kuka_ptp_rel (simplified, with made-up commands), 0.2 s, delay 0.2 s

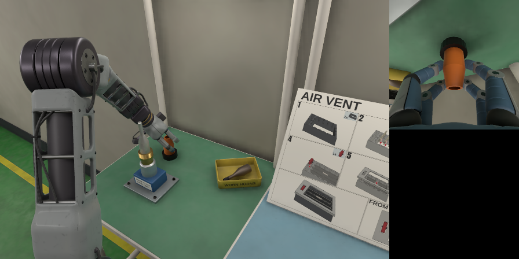R joints -32 24 110 -47 36 2, 874 218 59, 48 -20 -85, 40 92 1, 34, tips 18 -25 146, 18 25 146, -18 6 141, -18 -7 141. Torso joints 216. Camera 241 -374 684, 66 50 -55, 57 -82 -6

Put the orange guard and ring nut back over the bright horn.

PTP_REL {A1 0.74, A2 -4.10, A3 -1.19, A4 5.27, A5 1.23, A6 -10.91}
GRIP(19.2)
